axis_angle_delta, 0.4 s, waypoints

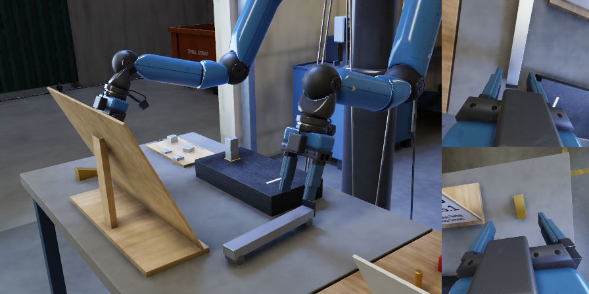R 569 -523 104, 45 -13 -88, -28 -96 0, 94. L 583 91 88, 32 -8 -94, -23 -97 0, 54. Base. Camera 1398 504 494, -76 -56 -32, -58 81 -5

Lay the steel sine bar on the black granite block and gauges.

right position: 0.0 0.0 0.0
left position: 0.3 0.1 -1.8; rotation: -0.52 -0.85 0.00 0.6
base: 0.0 0.0 0.0
